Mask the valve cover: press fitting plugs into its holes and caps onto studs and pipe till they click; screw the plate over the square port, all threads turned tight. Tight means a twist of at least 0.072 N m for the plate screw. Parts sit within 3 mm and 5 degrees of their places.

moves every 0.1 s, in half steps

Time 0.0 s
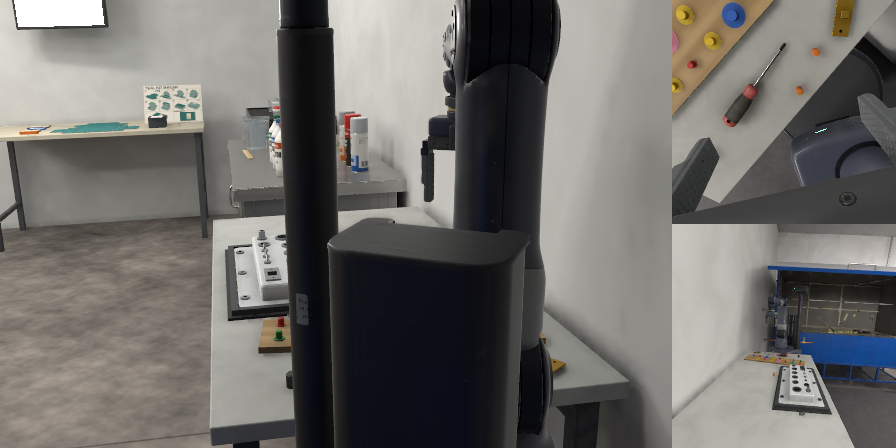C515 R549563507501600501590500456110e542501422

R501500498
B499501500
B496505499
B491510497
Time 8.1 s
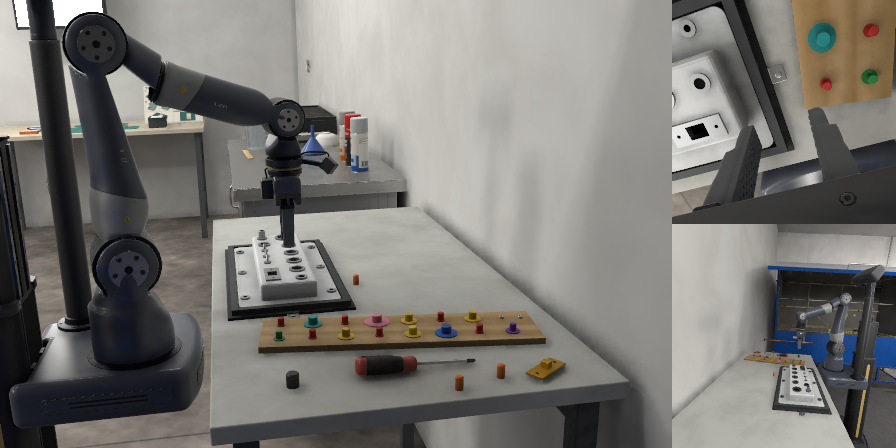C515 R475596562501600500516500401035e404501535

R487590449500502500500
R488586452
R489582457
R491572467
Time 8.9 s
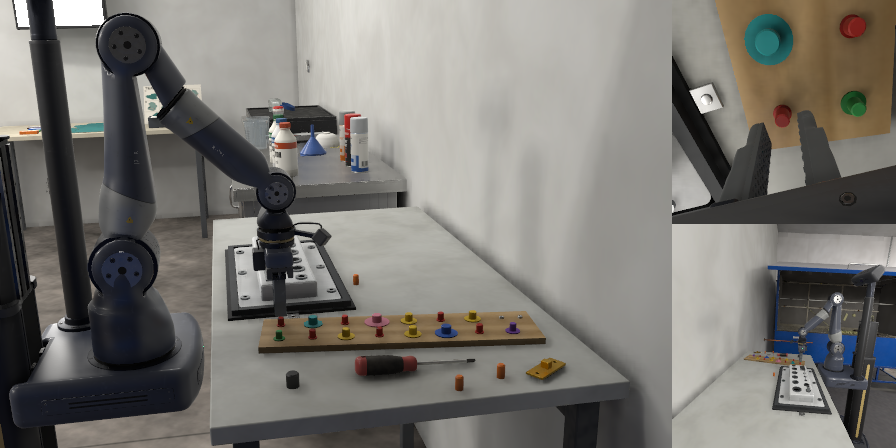C515 R472623549500600500516500401024e417501538

R500500500
hold
R500500500
R500510500
R500520500
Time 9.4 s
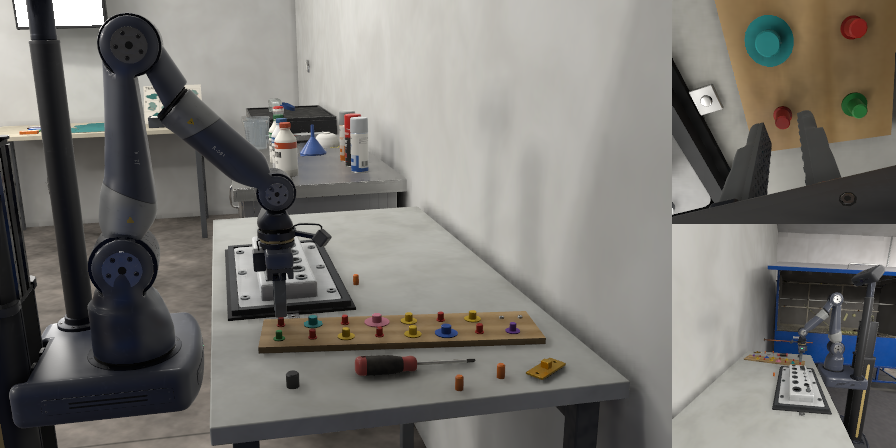C515 R472624549501600500516500401024e419502538

R500524500
R499522502
R499514502
hold
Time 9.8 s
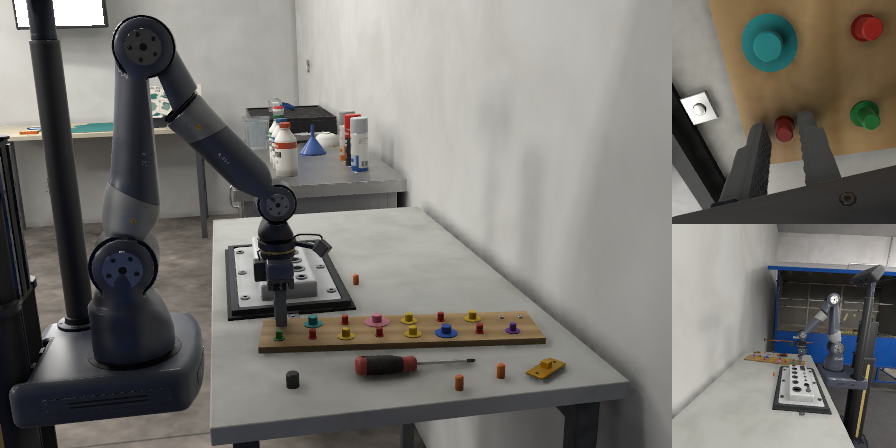C515 R472629550500600500516500401024e423502539

hold
R499498497499500502476
hold
hold
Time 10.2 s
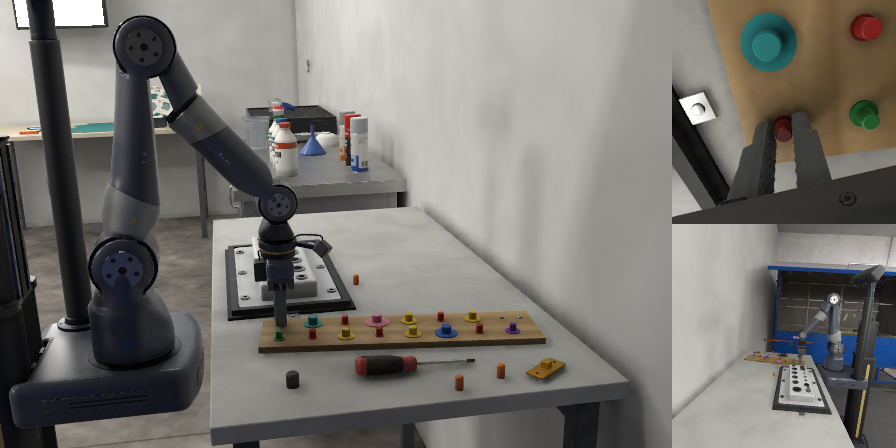C515 R472629549500600500516500401012e423502539

R500500500
hold
hold
hold
R501488498
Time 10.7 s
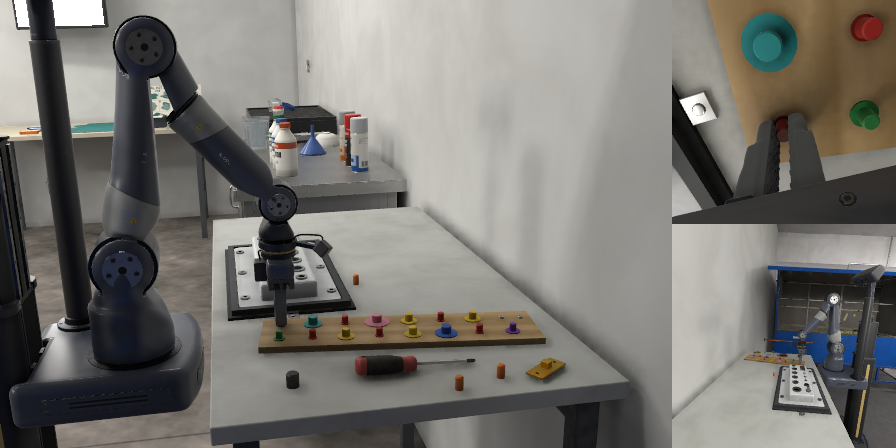C515 R472629549500600499516500401010e423502539

R499474502
R494454517
R489442537
R481452562
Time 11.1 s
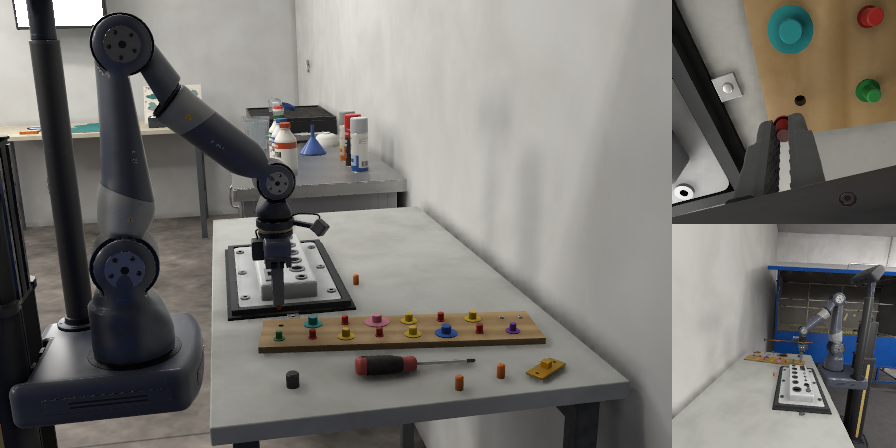C515 R471620553500600499516499401010e415501538

R474466585
R471478597
R469482601
R469484601
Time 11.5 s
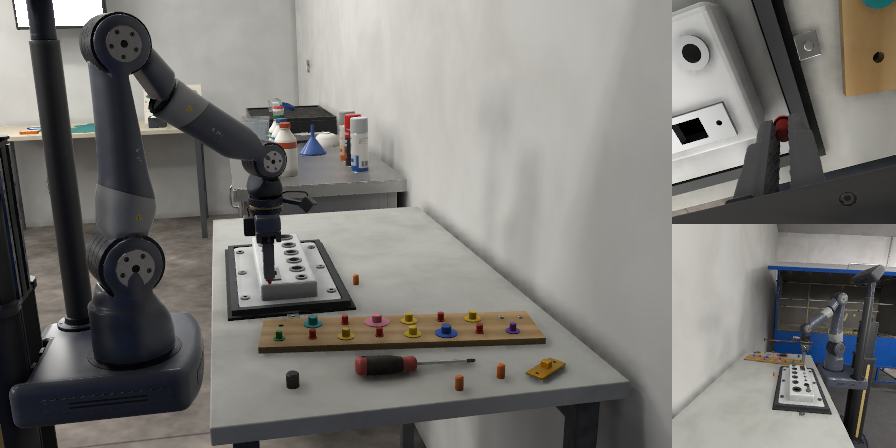C515 R465614573500600499516499401010e411501538

R467484602
R468486602
R468486602
R469486601
